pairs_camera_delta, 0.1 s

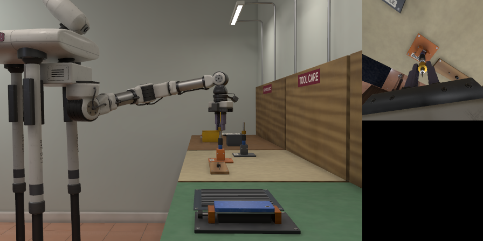R 181 33 1705, 1 100 3, 68 2 -73, 21. Camera 255, -1 -100 -4

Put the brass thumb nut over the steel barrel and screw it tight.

position x=-1 y=+16 z=+1 grip=-21
